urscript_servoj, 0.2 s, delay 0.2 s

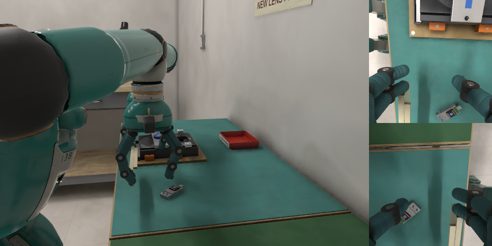R joints 91 85 -51 136 102 -94 -111, 359 -234 82, 0 -1 -100, -100 -9 0, 56, tips 0 -37 145, 12 36 147, -12 36 147. L joints 114 29 -67 110 -85 97 110, 350 -55 80, 0 2 -100, 100 6 0, 55, tips 0 37 145, 12 -35 147, -12 -36 146. Torso joints 406. Base. Camera 372 -767 324, 10 96 -26, 99 -10 0
servoj([1.5828, 1.4839, -0.8943, 2.3719, 1.7783, -1.6424, -1.9397]) # right
rq_move(142) # right
set_thumb([0.000, -0.037, 0.145]) # right
set_index([0.012, 0.036, 0.147]) # right
set_middle([-0.012, 0.036, 0.147]) # right
servoj([1.9859, 0.5120, -1.1690, 1.9251, -1.4785, 1.6972, 1.9124]) # left
rq_move(143) # left
set_thumb([0.000, 0.037, 0.145]) # left
set_index([0.012, -0.035, 0.147]) # left
set_middle([-0.012, -0.036, 0.146]) # left
set_torso([0.406])
set_base([0.000, 0.000, 0.0000])

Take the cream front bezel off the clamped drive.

servoj([1.4788, 1.4784, -0.9400, 2.3940, 1.6528, -1.5651, -1.9382]) # right
set_thumb([0.000, -0.037, 0.146]) # right
set_middle([-0.012, 0.035, 0.147]) # right
servoj([1.9253, 0.4750, -1.2353, 1.9147, -1.5745, 1.6366, 1.9279]) # left
set_thumb([0.000, 0.037, 0.146]) # left
set_index([0.012, -0.036, 0.147]) # left
set_middle([-0.012, -0.037, 0.147]) # left
